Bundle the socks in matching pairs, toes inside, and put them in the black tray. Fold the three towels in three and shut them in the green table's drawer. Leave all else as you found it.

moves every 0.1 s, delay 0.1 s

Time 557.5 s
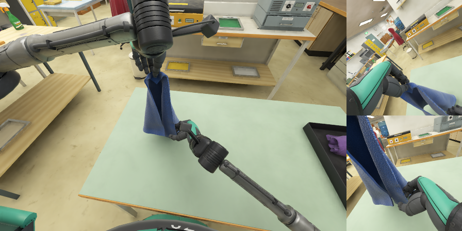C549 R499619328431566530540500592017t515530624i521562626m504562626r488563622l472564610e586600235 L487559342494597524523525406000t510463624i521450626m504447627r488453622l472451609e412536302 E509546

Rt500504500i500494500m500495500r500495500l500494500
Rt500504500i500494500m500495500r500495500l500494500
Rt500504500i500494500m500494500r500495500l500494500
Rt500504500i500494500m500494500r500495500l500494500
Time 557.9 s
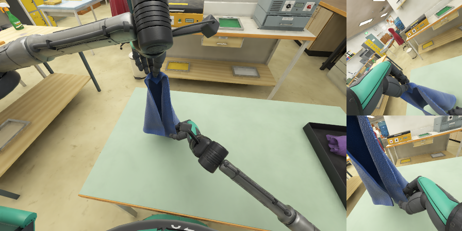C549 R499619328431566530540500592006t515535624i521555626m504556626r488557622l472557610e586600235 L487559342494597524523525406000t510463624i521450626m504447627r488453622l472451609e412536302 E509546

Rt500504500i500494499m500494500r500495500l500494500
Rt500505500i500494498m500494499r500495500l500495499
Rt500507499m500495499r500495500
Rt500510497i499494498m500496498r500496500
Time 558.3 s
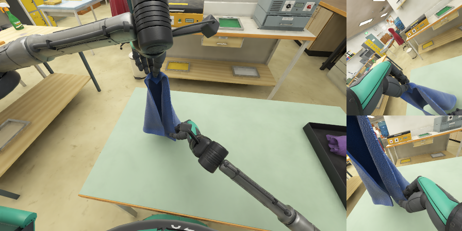C549 R499619328431566530540500592000t515535625i521551626m504551626r488551622l472549609e586600235 L487559342494597524523525406000t510463624i521450626m504447627r488453622l472451609e412536302 E509546

Rt502526489i498486494m501492495
Rt505538480i497478489m501488493
Rt506542477i498476488m501487493r500499500
hold
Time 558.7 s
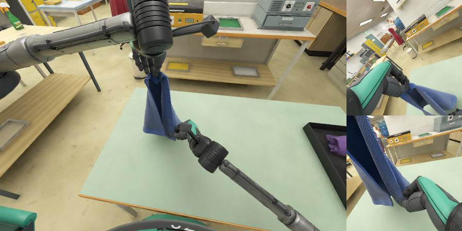C549 R499619328431566530540500592000t516537625i521550625m506551626r488547622l472549609e586600235 L487559342494597524523525406000t510463624i521450626m504447627r488453622l472451609e412536302 E509546

hold
hold
hold
hold
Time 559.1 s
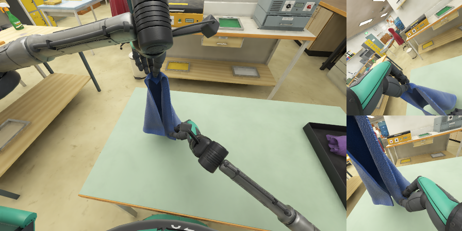C549 R499619328431566530540500592000t516537625i521550626m507551627r488547622l472549609e586600235 L487559342494597524523525406000t510463624i521450626m504447627r487453622l472451609e412536302 E509546

hold
hold
R506498498500499498500 L500501498499503500500
R513495497499499497500 L500502496499505500500
R519492496498498496500 L499504494499507500500
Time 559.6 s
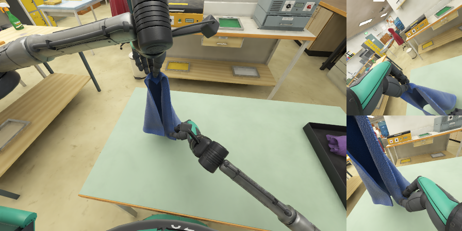C549 R500619328431566529539500592000t516537625i521550626m507551627r488547622l472549609e587599235 L487559342495597524522524406000t510463624i521450626m504447627r488453622l472451609e411536302 E509546

R522489494498497495500 L499504493499509500500
R525487493498497494500e526482502 L499505492498511500500
R526485493498497493500 L499505492498512499500
R527484493497496492500 L499505491498512499500
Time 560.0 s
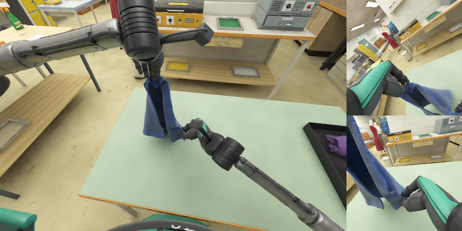C549 R510615325436573525536500593000t516537625i521550625m507551627r488547622l472549609e598592235 L487562338498597522508522403000t510464624i521449626m504447627r488453622l472451609e405538298 E509546

R527482493497495491500 L499505491497512500500
R526481493498494490500 L498505492498513500500
R525479493499494489500 L498505492498513500500
R523478493499494488500 L498504492498512500500
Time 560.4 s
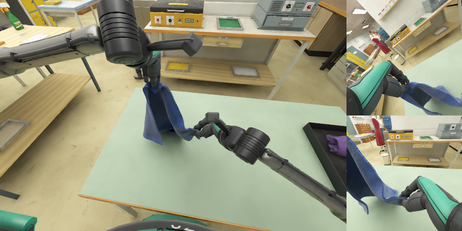C549 R522608322445581519529498596000t516537625i521550626m507551627r488547622l472549609e607583236 L487564335502598520490520402000t511464624i521449626m504447627r488453622l472451609e398539293 E509546

R522477493498495488500 L498504492498512500500
R521476493498494488500 L498504492498512500500
R519475493498494488500 L498504492499513500500
R517474494499494488500 L499503492499513500500e486497486
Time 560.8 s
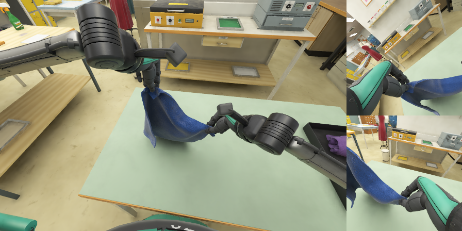C549 R531598319458590513521496598000t516537625i521550626m507551627r488547622l472549609e614574238 L486566332504599516473517405001t511464625i521449626m504447627r488453622l472451609e393540288 E509546

R514474495499494487500 L499504492498512500500
R512474495500495487500e505484513 L498504493498512500500
R510473496500495487500e503485516 L498504493498512500500
R509473496500495487500 L498504493499513500500
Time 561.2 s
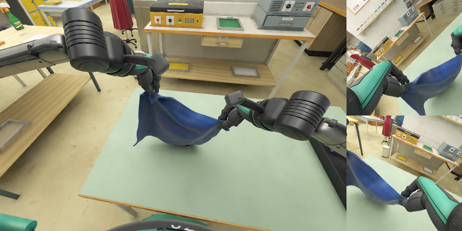C549 R538588316474596510513493599000t516537625i521550626m507551627r488547622l472549609e616567243 L485568328506599514456515411001t511464625i521449626m504447627r488453622l472451609e388539283 E509546

R507472496501495487500 L499504493499513501500
R505473497501496487500 L499503494499511501500
R504475498501496489500 L499503494498510500500
R502480498500497491500 L499503495499508500500
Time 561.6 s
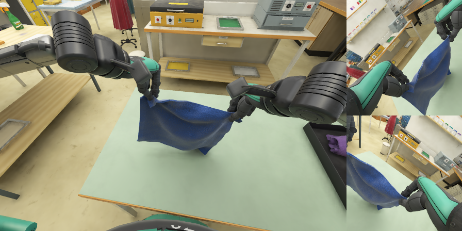C549 R541576315492599510505490599000t516537625i521550626m507551627r488547622l472549609e615563250 L485569325507599511442513420001t512464625i521449626m504447627r488453622l472451609e385539279 E509546

R502484499500498493500 L499502497499507500500
R500491499500498496500
R500497500500499498500 L500500499
hold
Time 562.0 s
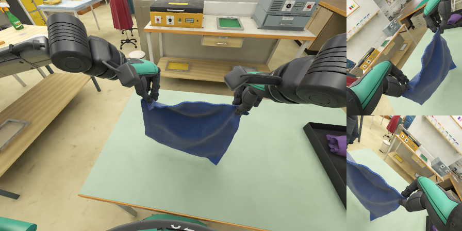C549 R542571314500599510501490599000t516537625i521550626m507551627r488547622l472549609e613561254 L485570324508599509435512425001t512464625i521449626m504447627r488453622l472451609e384539277 E509546

hold
hold
hold
hold
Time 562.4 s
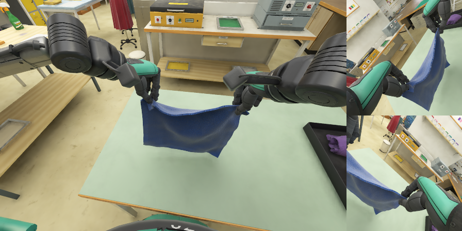C549 R542571315500599510501490599000t516537625i521550626m507551627r488547622l472549609e613561254 L485570324508599509436512424001t512464625i521449626m504447627r488453622l472451609e384539277 E509546

hold
hold
hold
hold
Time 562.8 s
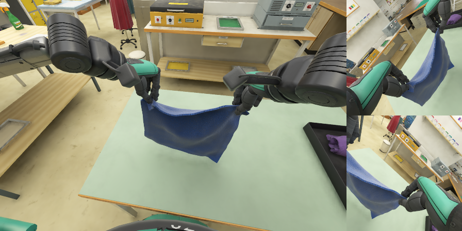C549 R542571315500599510501490599000t516537625i521550626m507551627r488547622l472549609e613561254 L485570324508599509436512424001t512464625i521449626m504447627r488453622l472451609e384539277 E509546

hold
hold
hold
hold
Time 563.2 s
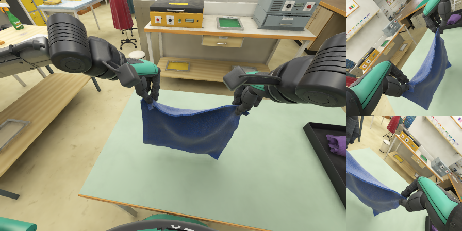C549 R542571315500599510501490599000t516537625i521550626m507551627r488547622l472549609e613561254 L485570324508599509436512424001t512464625i521449626m504447627r488453622l472451609e384539277 E509546

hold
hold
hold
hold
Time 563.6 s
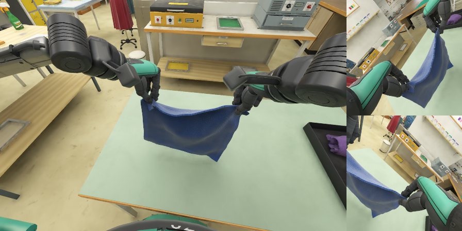C549 R542571315500599510501490599000t516537625i521550626m507551627r488547622l472549609e613561254 L485570324508599509436512424001t512464625i521449626m504447627r488453622l472451609e384539277 E509546

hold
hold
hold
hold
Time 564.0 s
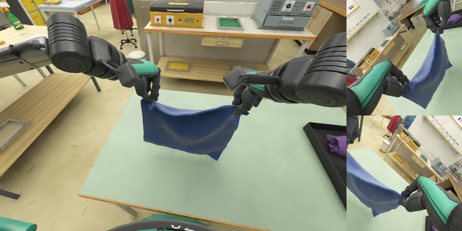C549 R542571315500599510501490599000t516537625i521550626m507551627r488547622l472549609e613561254 L485570324508599509436512424001t512464625i521449626m504447627r488453622l472451609e384539277 E509546

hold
R502503500 L500504500
R504507500499500500500 L499509500500499501500
R505511501498500500500 L499514500
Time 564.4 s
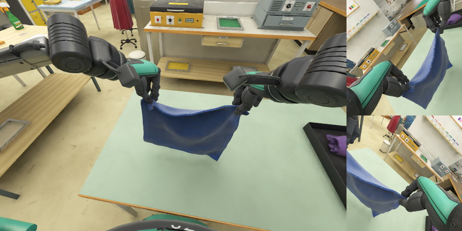C549 R542572315500599510501490599000t516537625i521550626m507551627r488547622l472549609e614562253 L485571324508599509436512424001t512464625i521449626m504447627r488453622l472451609e384539277 E509546

R504513503 L499517500499498501500
R502515505 L499520501499497501500
R501516507 L499521502499497501500
R502513512 L500522504
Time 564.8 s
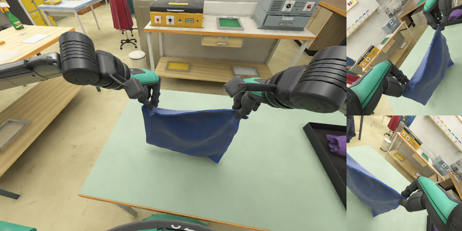C549 R544578316500600508501492600000t516537625i521550626m507551627r488547622l472549609e614563250 L484579325506599508438510422001t512464625i521449626m504447627r488453622l472451609e384542277 E509546

R503509516 L500521506
R503506518 L501517511
R502504518 L502513516
R503504519 L503509520e507502509
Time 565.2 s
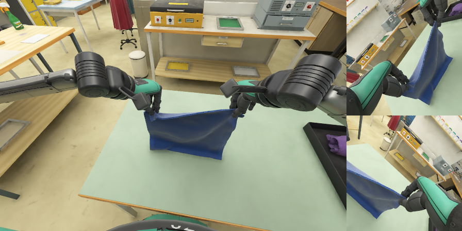C549 R545582323500600508501492600000t516537625i521550626m507551627r488547622l472549609e613565252 L485587328506600508439510422001t512464625i521449626m504447627r488453622l472451609e386545279 E509546

R503505519 L503506521
R503506518 L503504522
R503508516 L503506521
R503510516 L503508520
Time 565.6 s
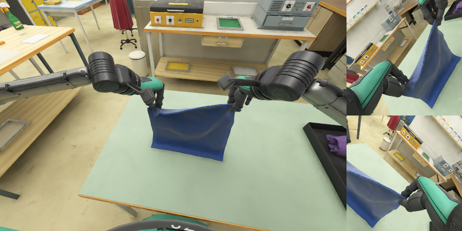C549 R546584330500600508501492600000t516537625i521550626m507551627r488547622l472549609e611566254 L486590337506600508439510422001t512464625i521449626m504447627r488453622l472451609e389546283 E509546

R502511515 L503510519
R502511515 L503512518
R502512515 L503513518
R502512515 L503514518
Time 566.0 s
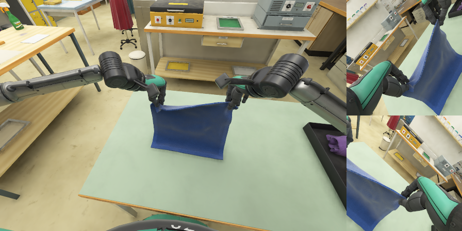C549 R547589337500600508501492600000t516537625i521550626m507551627r488547622l472549609e609568255 L487594345506600507439510422001t512464625i521449626m504447627r488453622l472451609e392548286 E509546

R502512515 L502514518
R503512515 L502514517
R503512514e497500504 L502514516
R502511513 L502513515
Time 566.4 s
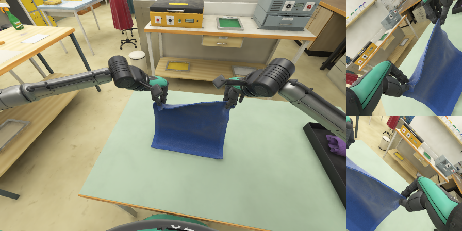C549 R548594343500600508501492600000t516537625i521550626m507551627r488547622l472549609e607569257 L489600352506600507439510422001t512464625i521449626m504447627r488453622l472451609e396551289 E509546

R502510511 L502512513
R501509509 L502510511e506501505
R501507507 L501508508
L500503505
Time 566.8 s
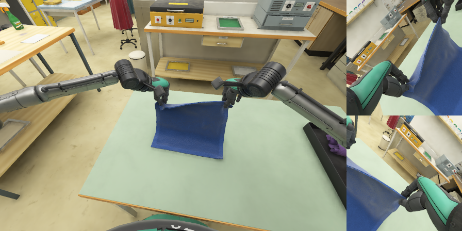C549 R549598348500600508501492600000t516537625i521550626m507551627r488547622l472549609e606570258 L490605358506600507439510422001t512464625i521449626m504447627r488453622l472451609e399552291 E509546

R500501501 L500501501
hold
hold
hold
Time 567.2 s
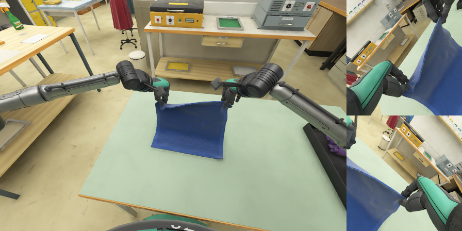C549 R549599349500600508501492600000t516537625i521550626m507551627r488547622l472549609e606570258 L490606358506600508439510422001t512464625i521449626m504447627r488453622l472451609e399552291 E509546

hold
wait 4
R500499495 L499500496
R499499490 L499500492
R498500485 L498500488
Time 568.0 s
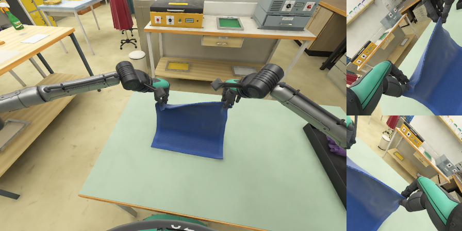C549 R549599346500600508501492600000t516537625i521550626m507551627r488547622l472549609e607570257 L489606357506600508439510421001t512464625i521449626m504447627r488453622l472451609e398552290 E509546

R497500482 L498499485
R497501479 L497500483
R496501478 L497501481
R496503477499500500500 L497502481
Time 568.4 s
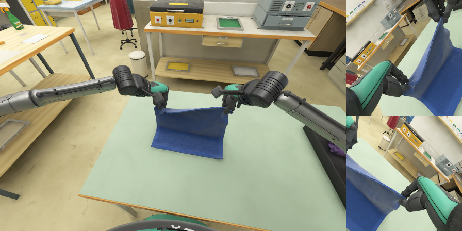C549 R548600339500600509501491600000t516537625i521550626m507551627r488547622l472549609e609570253 L488606350506599508439510422001t512464625i521449626m504447627r488453622l472451609e395552287 E509546

R496505478 L497503481
R497508478 L497505482
R497509479 L497506482
R497511479 L498507482
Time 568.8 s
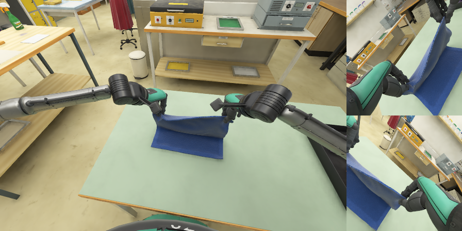C549 R546602329500600508501492600000t516537625i521550626m507551627r488547622l472549609e612571248 L487608343506599508439510421001t512464625i521449626m504447627r488453622l472451609e392553284 E509546

R497513481 L498509483
R497515482 L498512485
R497515483 L498513486
R498515486 L498513487
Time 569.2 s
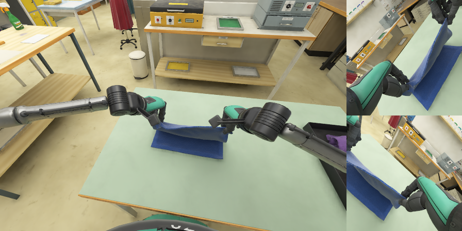C549 R545608322500600508501492600000t516537625i521550626m507551627r488547622l472549609e613572242 L486613336506599508439510421001t512464625i521449626m504447627r488453622l472451609e390554281 E509546

R498515488 L498512489
R498513490 L499510492
R499510493 L499508494
R500505496
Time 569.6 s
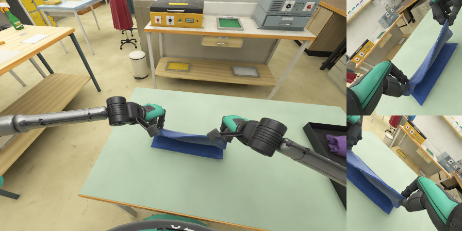C549 R544614318500600508501492600000t516537625i521550626m507551627r488547622l472549609e614573239 L485617332506599508439510421001t512464625i521449626m504447627r488453622l472451609e389556279 E509546

Re502497500
R500500500 L500500500
hold
hold
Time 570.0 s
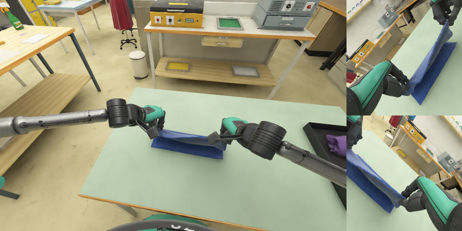C549 R544614317500600508501492600000t516537625i521550626m507551627r488547622l472549609e614573239 L485617332506599508439510421001t512464625i521449626m504447627r488453622l472451609e389556279 E509546

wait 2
R499502496501500500500 L500502497
R499506493 L499505494501500500500
R498509490502500500500 L498508490
R498510488502500500500 L498509489501500499500
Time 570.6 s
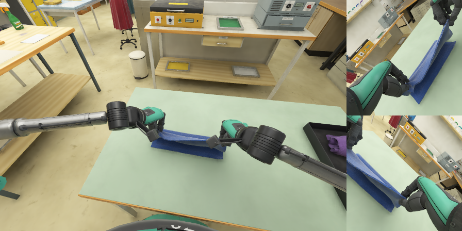C549 R544616315500600509501491600000t516537625i521550626m507551627r488547622l472549609e614573237 L485619330506599509439511422001t512464625i521449626m504447627r488453622l472451609e388556278 E509546

R498512485503500500500 L498510487501500499500
R498514484503500500500 L497512486502500499500e496501493
R498515484503500500500 L498512485
R497515484503500500500 L498512486501500499500
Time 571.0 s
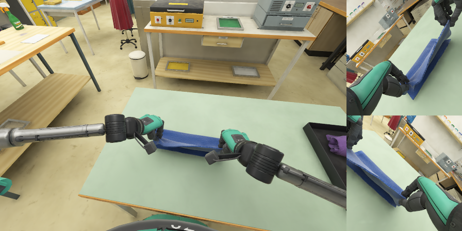C549 R543622309500599514501486599000t516537625i521550626m507551627r488547622l472549609e615574232 L484624325508599511439513422001t512464625i521449626m504447627r488453622l472451609e386557275 E509546

R497514484503500500500 L497513486501500499500
R498514484503500500500 L497513485502500498500
R498515485504500500500 L498512485502500498500
R498515484505500500500 L498512485502500498500
